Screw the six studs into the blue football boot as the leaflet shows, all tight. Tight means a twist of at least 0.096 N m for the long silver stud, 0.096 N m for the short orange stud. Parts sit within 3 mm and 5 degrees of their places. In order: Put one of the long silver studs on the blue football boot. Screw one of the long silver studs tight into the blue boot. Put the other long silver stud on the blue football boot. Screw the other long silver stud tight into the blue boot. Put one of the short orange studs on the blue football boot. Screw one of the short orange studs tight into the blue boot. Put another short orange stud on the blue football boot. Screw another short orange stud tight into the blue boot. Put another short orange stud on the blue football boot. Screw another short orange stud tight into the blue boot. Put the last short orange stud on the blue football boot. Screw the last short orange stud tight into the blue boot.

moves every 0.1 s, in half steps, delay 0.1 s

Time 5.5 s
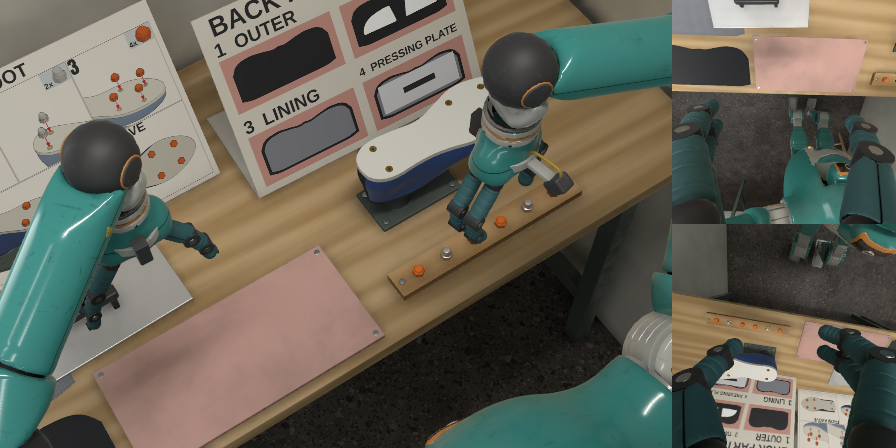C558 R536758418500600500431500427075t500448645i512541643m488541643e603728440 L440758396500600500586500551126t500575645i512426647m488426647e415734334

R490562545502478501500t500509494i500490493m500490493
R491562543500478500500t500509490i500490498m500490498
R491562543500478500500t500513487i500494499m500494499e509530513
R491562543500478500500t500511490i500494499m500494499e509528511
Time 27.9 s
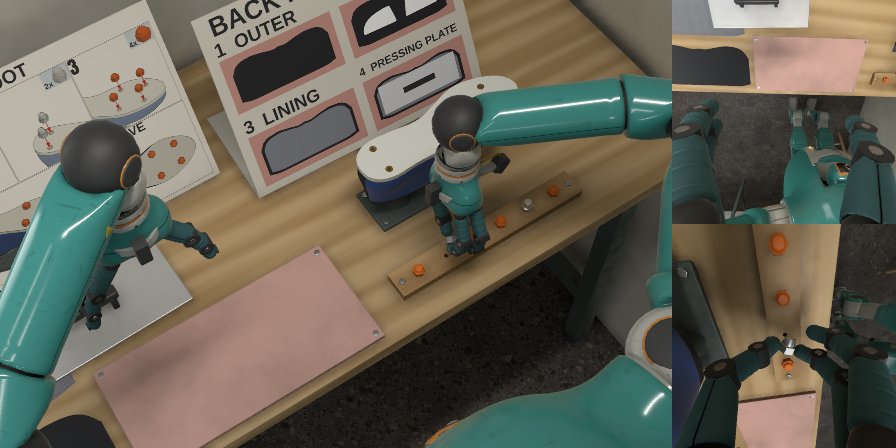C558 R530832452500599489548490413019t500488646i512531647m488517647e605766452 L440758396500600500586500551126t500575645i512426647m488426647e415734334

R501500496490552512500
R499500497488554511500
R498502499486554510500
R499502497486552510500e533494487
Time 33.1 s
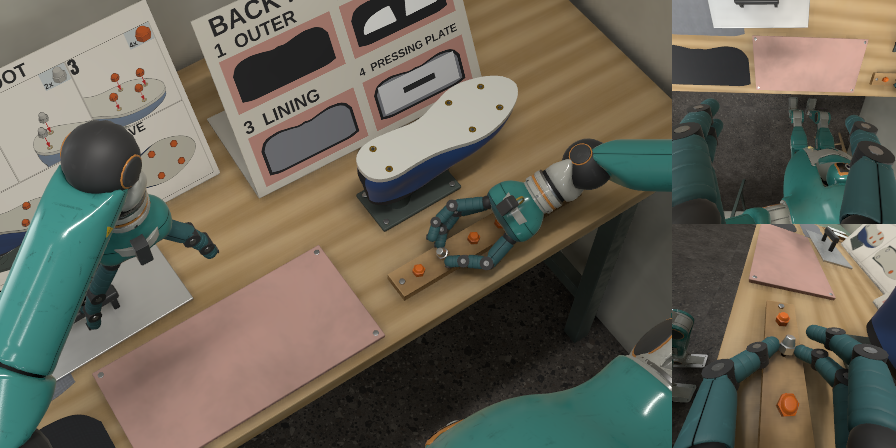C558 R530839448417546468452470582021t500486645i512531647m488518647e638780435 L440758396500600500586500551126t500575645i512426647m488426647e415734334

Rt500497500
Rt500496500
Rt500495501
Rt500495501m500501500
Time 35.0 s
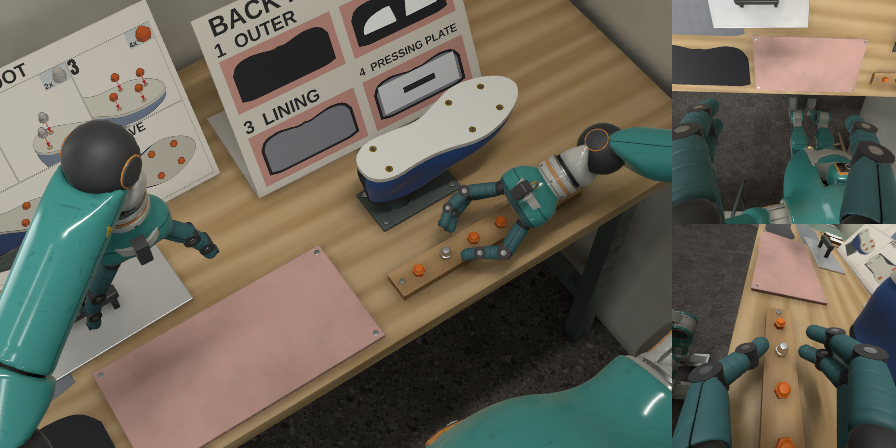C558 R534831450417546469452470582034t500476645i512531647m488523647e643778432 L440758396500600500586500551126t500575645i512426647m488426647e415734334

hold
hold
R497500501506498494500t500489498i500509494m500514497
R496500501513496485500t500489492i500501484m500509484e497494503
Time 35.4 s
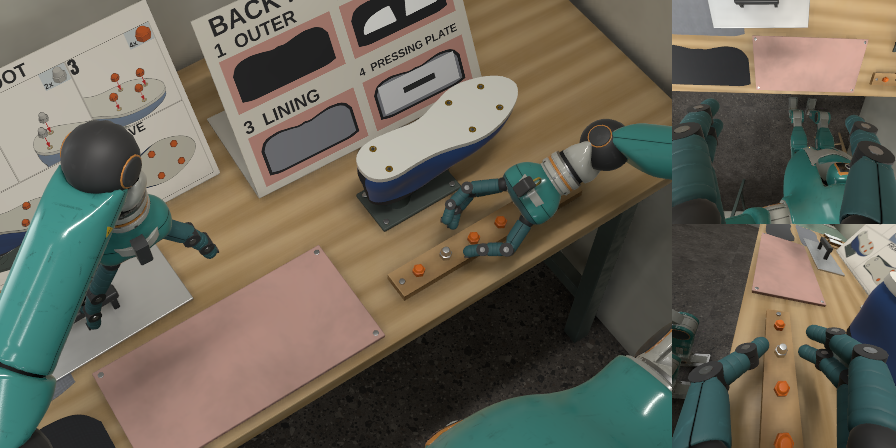C558 R535830450417546468452470582034t500476645i512531647m488523647e643777431 L440758396500600500586500551126t500575645i512426647m488426647e415734334

R492500498518494476500t500494486i500499485
R491502495523492467500t500501487i500494491m500499489
R490498497526490464500t500503492i500491497m500493496
R490498499525488466500t500503496i500489499m500489499
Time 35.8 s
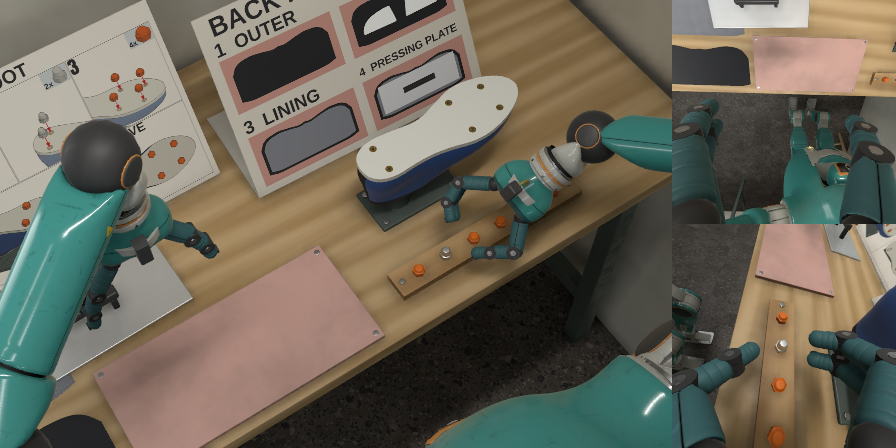C558 R534831450428563472443468576045t500468633i512530631m488530632e641774434 L440758396500600500586500551126t500575645i512426647m488426647e415734334

R490500499525488466500t500502499i500495500m500495500
R490502499524488463500t500505500i500495500m500495500
R490500499524488463500t500507500m500497500
R490500499522486463500t500505500
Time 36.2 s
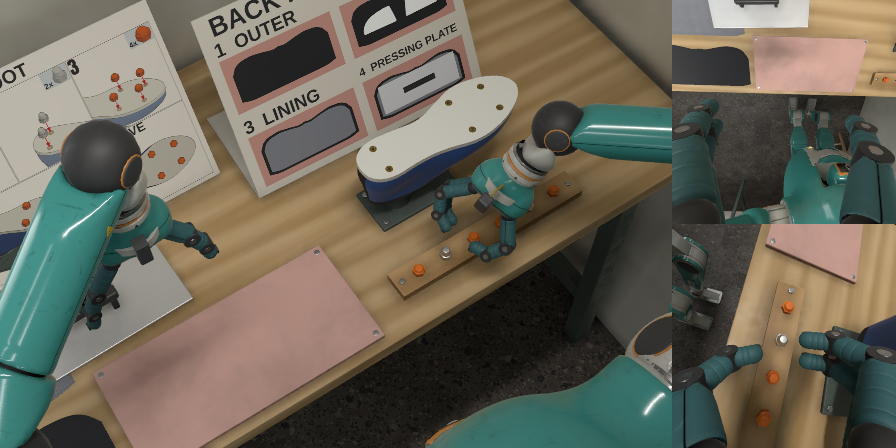C558 R532831449450584480428472564032t500472629i512521631m488522631e633773440 L440758396500600500586500551126t500575645i512426647m488426647e415734334

R490502497520486462500t500504500
R488502498520486462500t500501500
R488502498520484462500t500501499i500498499m500498499
R489502496518484464500t500502500i500499500m500499500
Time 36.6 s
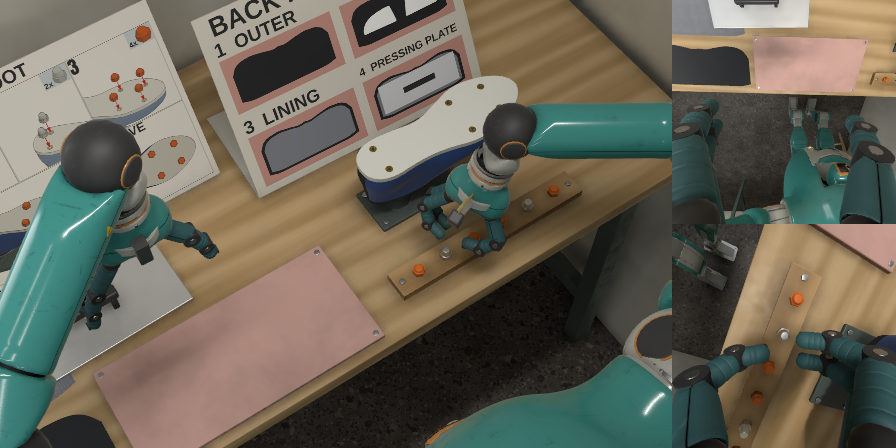C558 R530832449476597491416485552024t500478630i512519631m488519631e619776448 L440758396500600500586500551126t500575645i512426647m488426647e415734334

R490500497513488471500t500502500i500499500m500499500e435494522
R494500498508492480500i500501500m500501500e456484514
R498500499
hold
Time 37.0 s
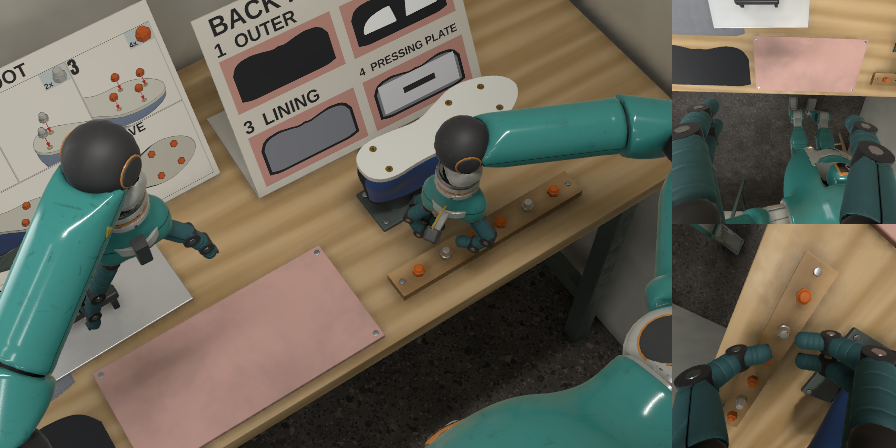C558 R529832449499600500410499543021t500480629i512518630m488518630e605775452 L440758396500600500586500551126t500575645i512426647m488426647e415734334

hold
hold
R500520500
R500538500
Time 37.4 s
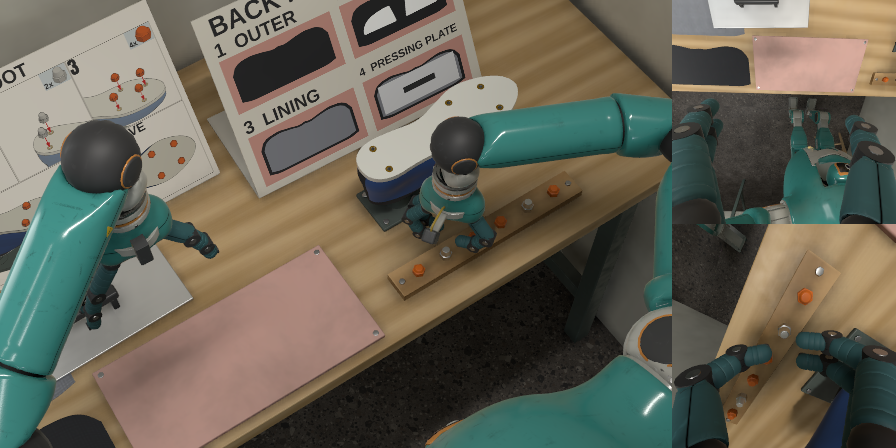C558 R529833449499600500409499543022t500480629i512519630m488519630e604775453 L440757396500600500586500551126t500575645i512426647m488426647e415734334

R498540499501498498500
R498532499
R498524499
R500520500
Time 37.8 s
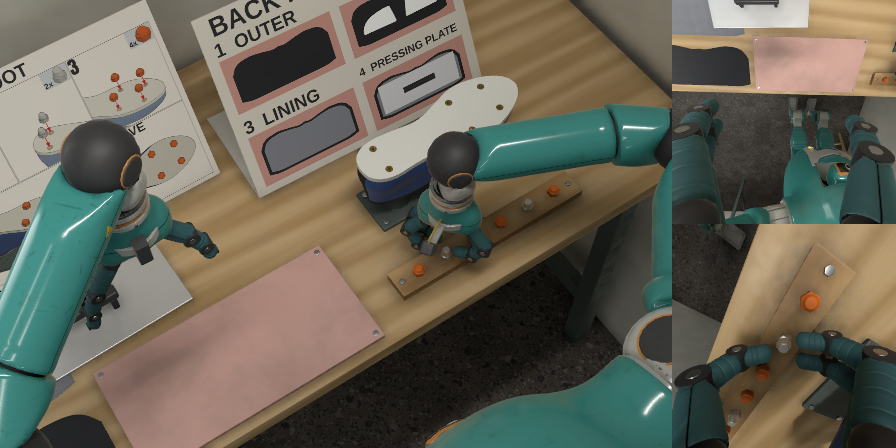C558 R529841449500600500409500542022t500480629i512519630m488519630e603779453 L440758396500600500586500551126t500575645i512426647m488426647e415734334

R500514500
R500508500
hold
hold
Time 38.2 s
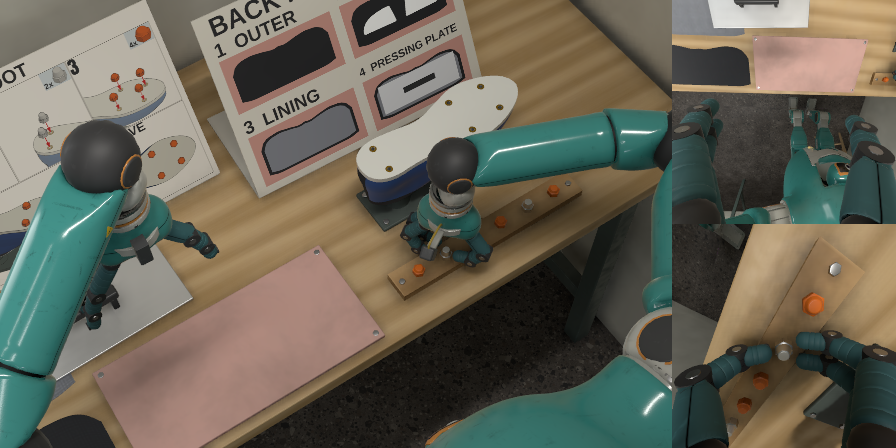C558 R529843449500600500409500542022t500480629i512519630m488519630e603780453 L440758396500600500586500551126t500575645i512426647m488426647e415734334

hold
Rt500505500i500495500m500495500
hold
Rt500504500i500495500
Rt500503500i500495500m500495500
Rt500500501i500495500m500495500
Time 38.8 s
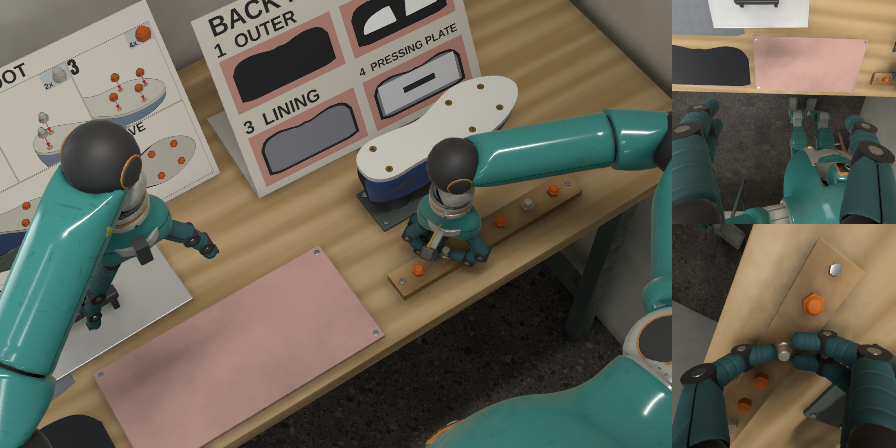C558 R529843449500600500409500542013t500484629i512514630m488515630e603780453 L440758396500600500586500551126t500575645i512426647m488426647e415734334

Rt500498500i500495500m500495500
Ri500495500m500495500
Ri500495500m500495500
Ri500495500m500495500
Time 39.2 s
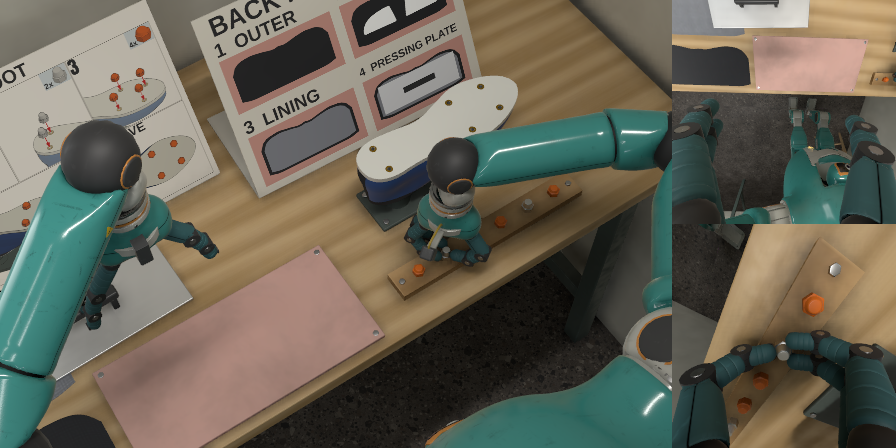C558 R528843449500600500409500542009t500483630i512509631m488509631e603780453 L440758396500600500586500551126t500575645i512426647m488426647e415734334

Rt500503499i500500499m500500499
Rt500506498i500499498m500499498
hold
Ri500497499m500497499
R500502500
Ri500496498
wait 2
R500498500
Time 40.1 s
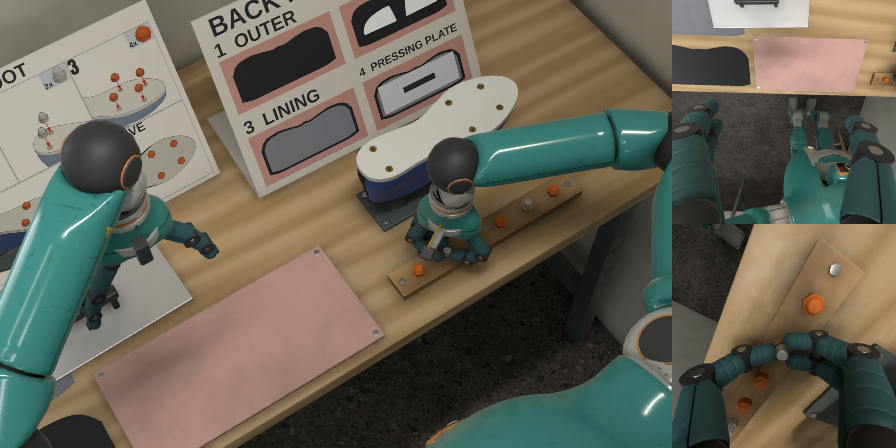C558 R529843449500600500409500542007t500484630i512508631m488509631e604780453 L440758395500600500586500551126t500575645i512426647m488426647e415734334

R500492500
R500482500i500497498
R500476500
R500474500m500497498
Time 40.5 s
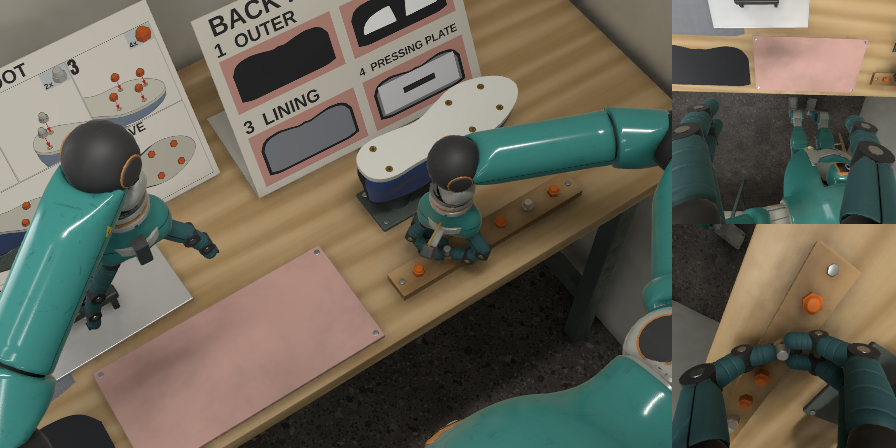C558 R529841449500600500409500542007t500484630i512508631m488509631e604780453 L440758396500600500586500551126t500575645i512426647m488426647e415734334

R501472498500498500500
R501460498500486500500
R502448501500470500500
R503442499498440499500t500503499
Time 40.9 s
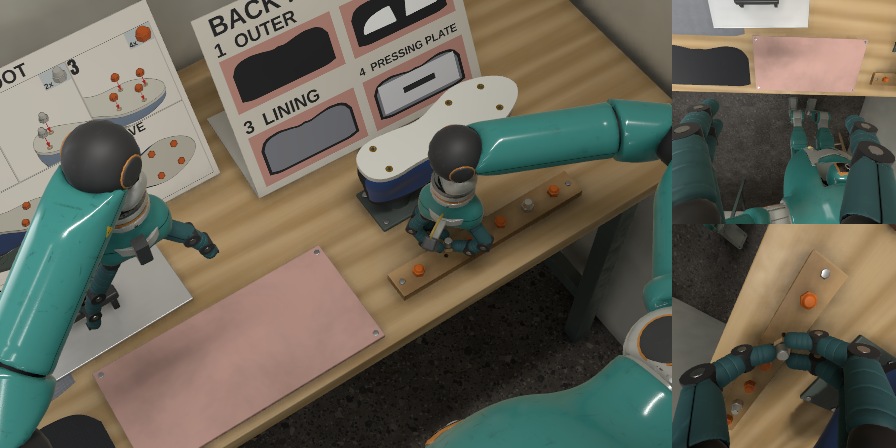C558 R529834449500600500407500538007t500484630i512508631m488509631e604776453 L440758396500600500586500551126t500575645i512426647m488426647e415734334

R501440498498416499500e500468500
R501440498500404500500e498468499
R501440498500402500500e498472499
R501442498500402500500
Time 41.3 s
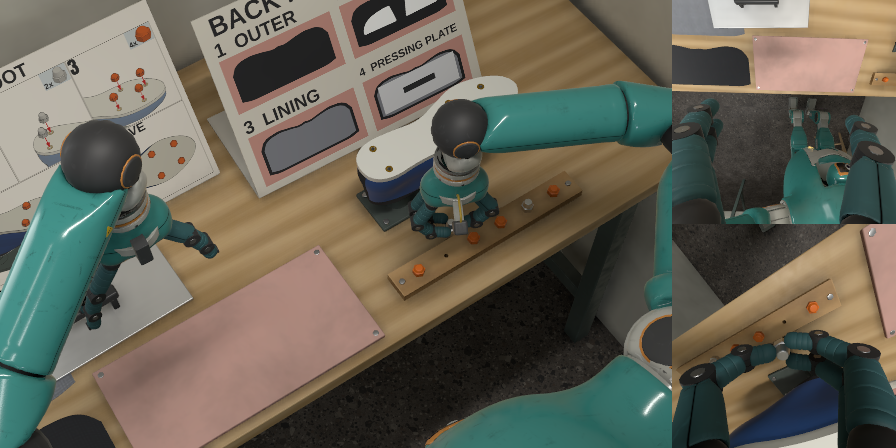C558 R529821448500600500402500482007t500484630i512508631m488509631e604770453 L440757396500600500586500551126t500575645i512426647m488426647e415734334

R497442501500402500500
R491444508500400500500
R483450516501400498500e472480504
R471462527501402498500e470472503
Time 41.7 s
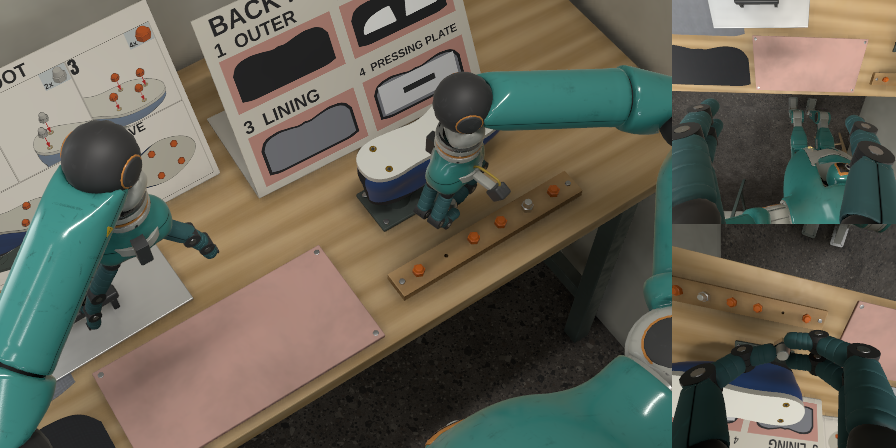C558 R528808449499600500440500420007t500484630i512508631m488509631e602766453 L440758395500600500586500551126t500575645i512426647m488426647e415734334

R462476534500402500500e459480504
R457488539500402500500e461482503
R456496541500402500500e455488503
R455498543502400501500e455498503
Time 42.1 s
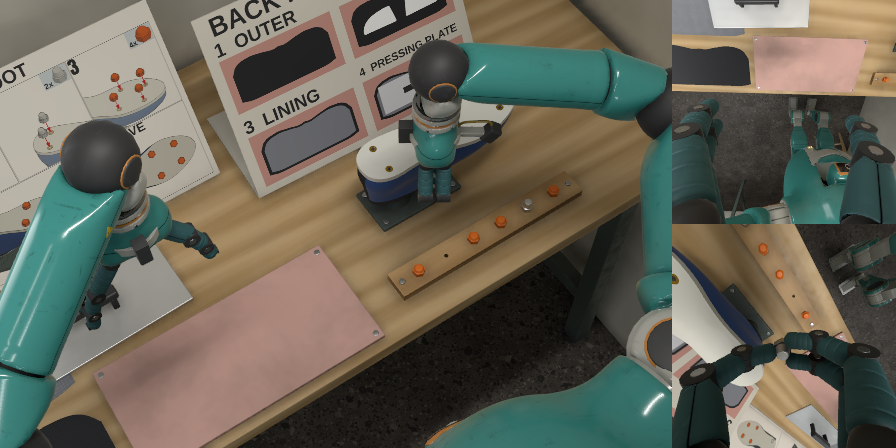C558 R521803456500600499509499400007t500484630i512508631m488509631e594761454 L440757395500600500586500551126t500575645i512426647m488426647e415734334

R458502541502402501500e455506503
R463500537502412501500
R467500532502424501500
R476500522499446502500
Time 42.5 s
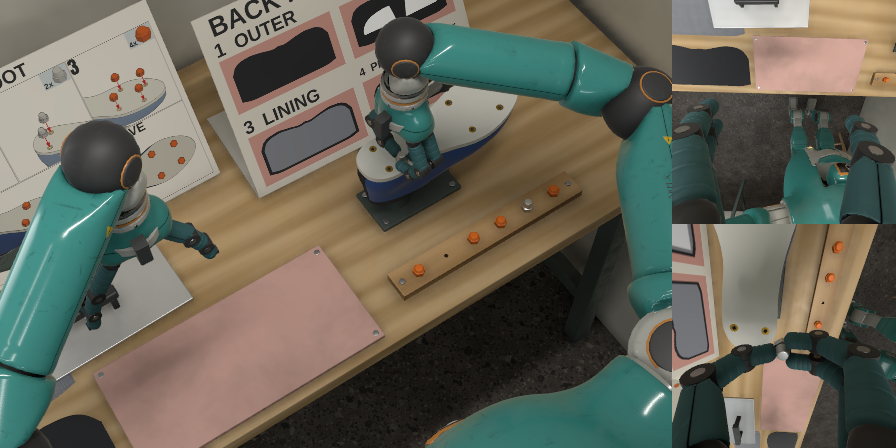C558 R512802464501600500566499425007t500484630i512508631m488509631e584762454 L440758396500600500586500551126t500575645i512426647m488426647e415734334

R488500513500468500500
R494500506502484501500
hold
hold
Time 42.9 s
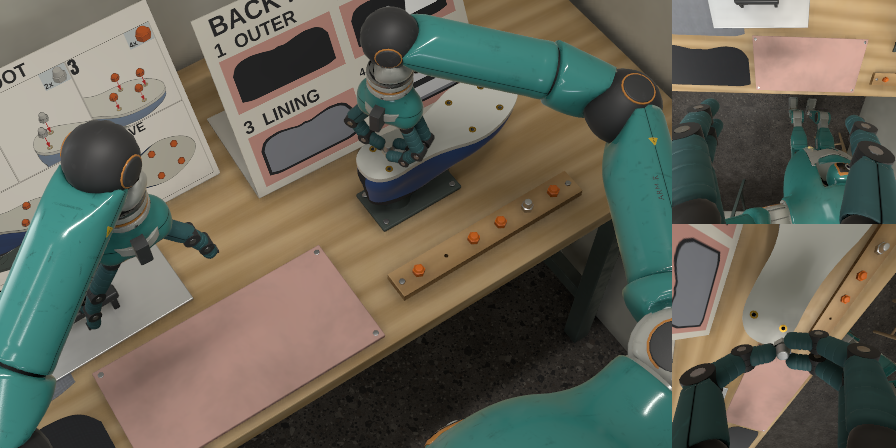C558 R508802468500600500589500454007t500484630i512508631m488509631e579762454 L440758396500600500586500551126t500575645i512426647m488426647e415734334

hold
R502514501
R502528501
R503534499
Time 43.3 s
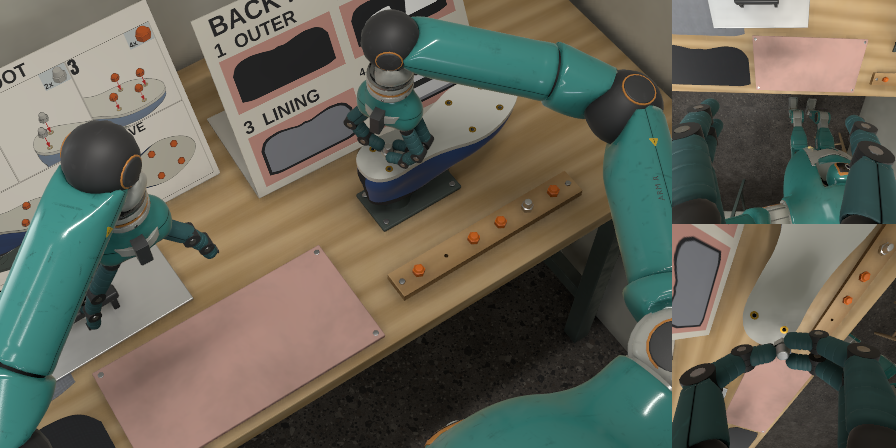C558 R508804468500600500589500454007t500484630i512508631m488509631e580763454 L440758395500600500586500551126t500575645i512426647m488426647e415734334

R503530499
R502526501
R500520500
R500514500
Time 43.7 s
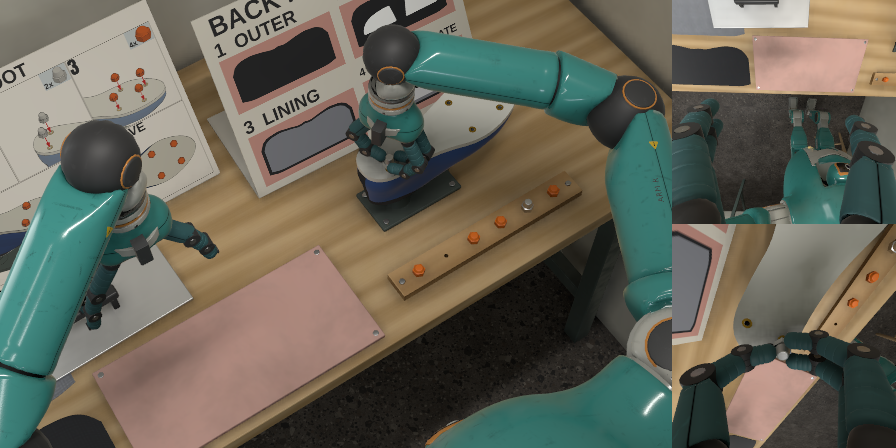C558 R509810468500600500589500454007t500484630i512508631m488509631e581766455 L440758396500600500586500551126t500575645i512426647m488426647e415734334

R500510500
R500506500
R500506500
hold
hold
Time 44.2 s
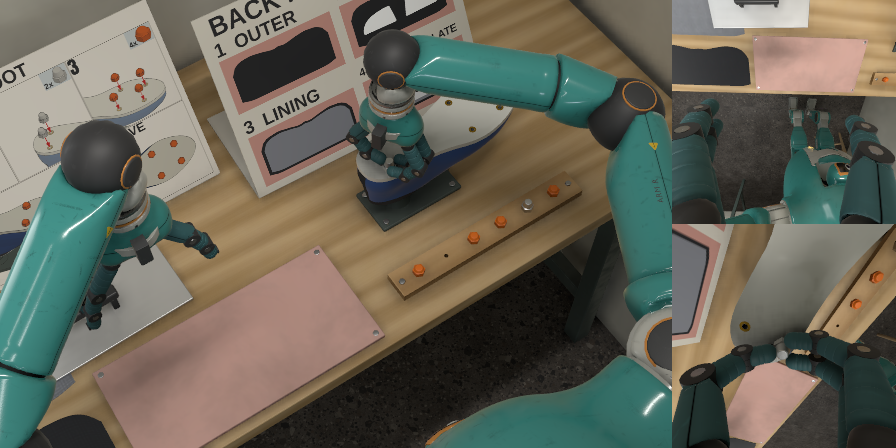C558 R508812468500600501589500454007t500485629i512508631m488509631e581767455 L440757395500600500586500551126t500575645i512426647m488426647e415734334

hold
R499506497498548499500t500505498i500495498m500496498e500496500
R499506497498596499500t500506498m500495498
R499506497498612499500t500506497
R496506499500614500500i500494497
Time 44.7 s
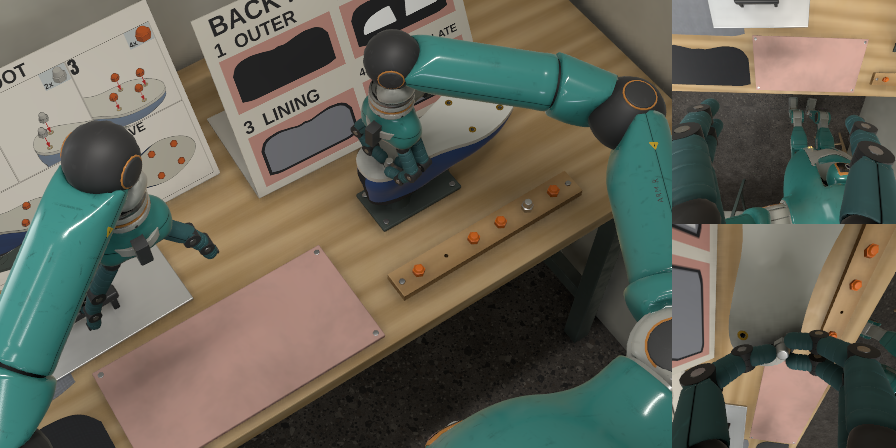C558 R508812468500600500575500434007t500485629i512508631m488509631e581767455 L440758395500600500586500551126t500575645i512426647m488426647e415734334

R496506499500614500500e498496499
R496506499498616499500
R496506501498616499500
R496506501498616499500
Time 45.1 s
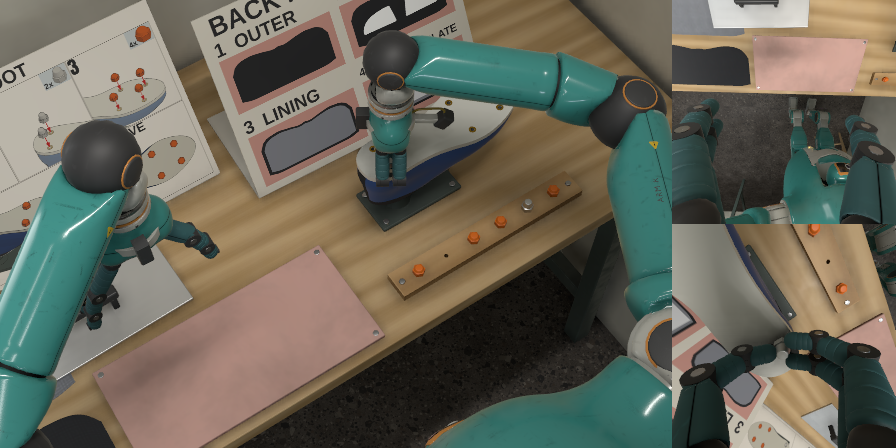C558 R508812468500600500489500401007t500485629i512508631m488509631e581766455 L440757395500600500586500551126t500575645i512426647m488426647e415734334

R496506501500614500500e498496499
R497506503500616500500
R497506503498616499500
R497506503497616501500
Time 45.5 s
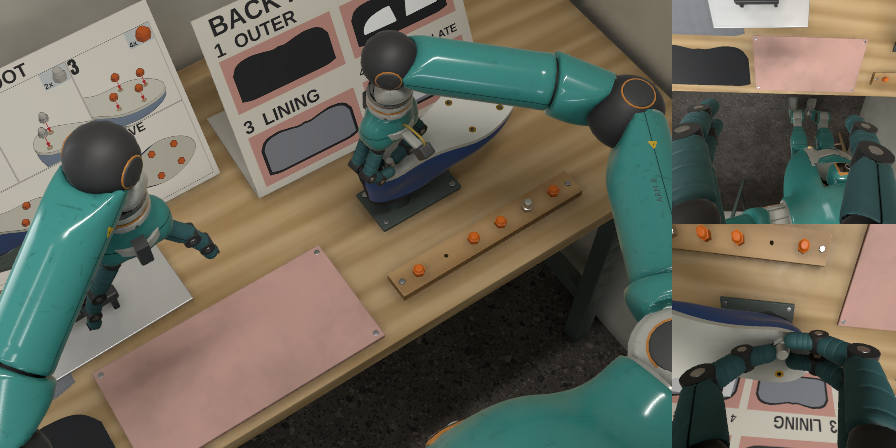C558 R508812468500600501424501435007t500485629i512508631m488509631e581765454 L440757395500600500586500551126t500575645i512426647m488426647e415734334

R497506503499616502500e500494500
R499506504500616500500
R499506504500616500500
R501506504498616499500
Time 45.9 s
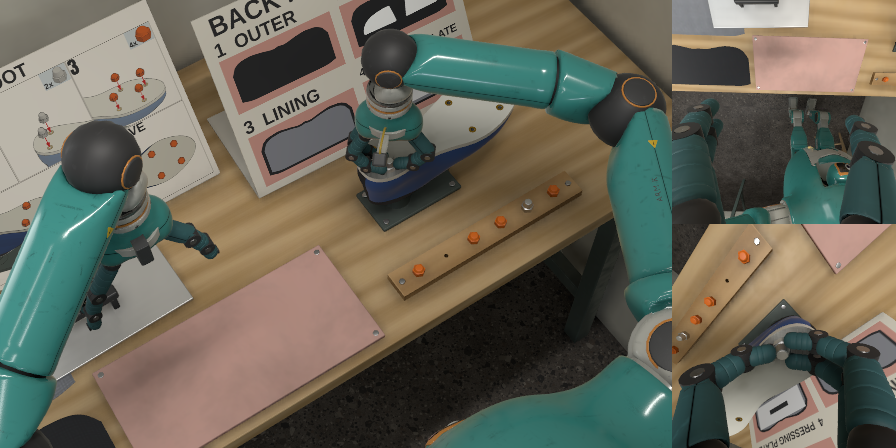C558 R508812468500600500401500515007t500484629i512508631m488508631e581765454 L440757395500600500586500551126t500575645i512426647m488426647e415734334

R501506503498616499500
R501506503500616500500e500494500
R501506503500616500500
R502506501500616500500
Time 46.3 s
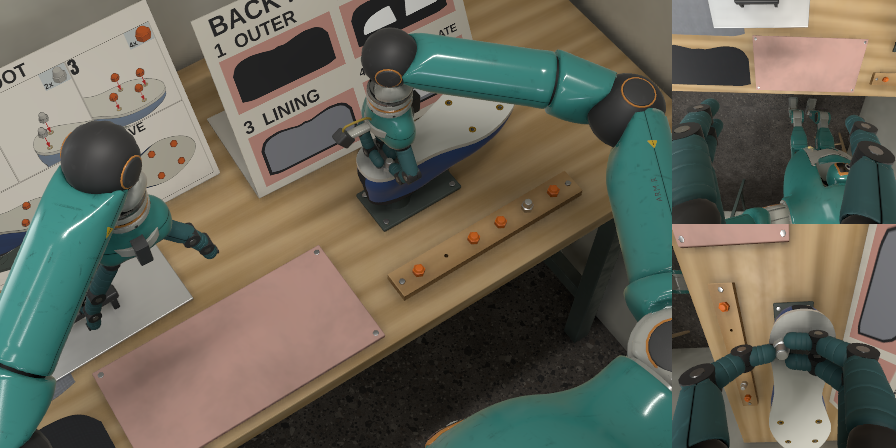C558 R508812469500600500456500590007t500484629i512508631m488508631e581764454 L440757395500600500586500551126t500575645i512426647m488426647e415734334

R502506501500616500500
R502506501498616499500e504494499
R503506499498616499500
R501506498500616500500
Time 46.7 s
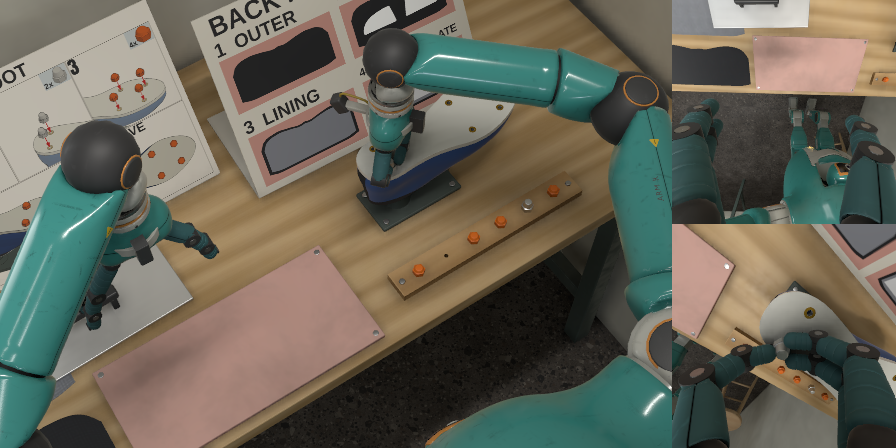C558 R508812469500600500529500596007t500484629i512508631m488508631e582763454 L440758395500600500586500551126t500575645i512426647m488426647e415734334

R501508498500616500500
R501508498500608500500
R501506498498568499500
hold
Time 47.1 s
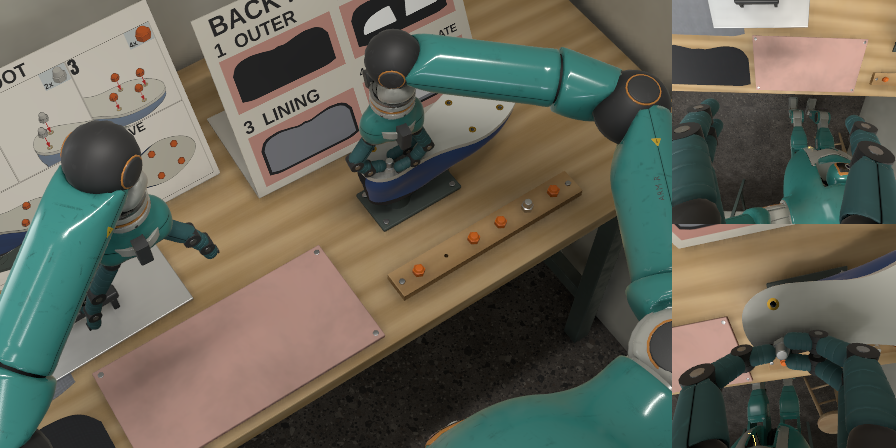C558 R509812468499600500591500541007t500484629i512508631m488508631e582763454 L440757395500600500586500551126t500575645i512426647m488426647e415734334

hold
hold
Rt500503499i500497499m500498499
R498506499501496498500t500500499i500499500m500499500
R498506499501490498500t500498500i500502500m500502500
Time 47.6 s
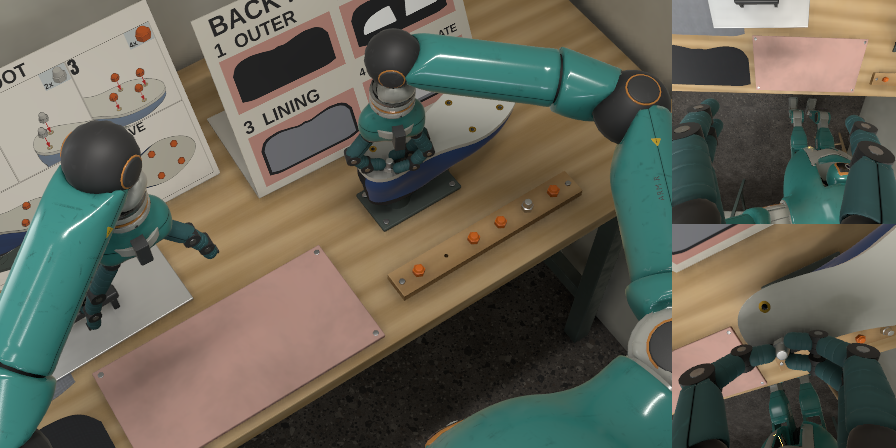C558 R509812468500600500598500522007t500484629i512508631m488508631e582763454 L440757395500600500586500551126t500575645i512426647m488426647e415734334

R496506499500480500500t500497500i500503500m500503500e498496499
R496506499500444500500t500496500i500505500m500505500
R498502499500406500500t500495500i500510500m500510500
R498502499500388500500t500498500i500510499m500510500
